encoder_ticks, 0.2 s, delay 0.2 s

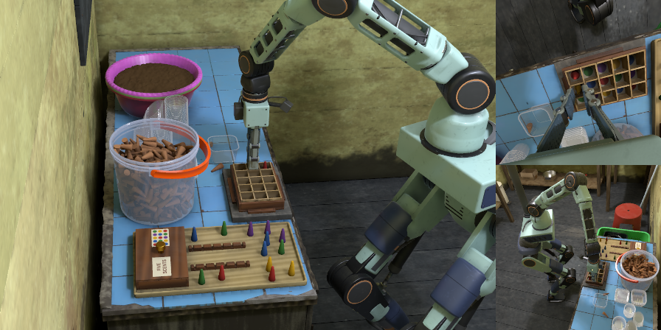R joints 25 51 -35 104 44 40 -65, 331 -385 71, 0 0 -100, 37 93 0, 20. Torso joints 264. Base. Camera 1174 1014 1109, -43 -72 -54, -87 49 3
2336,2627,1649,3231,2553,2503,1313,20,264,0,0,2048

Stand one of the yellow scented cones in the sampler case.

2314,2608,1636,3236,2538,2517,1337,20,264,0,0,2048
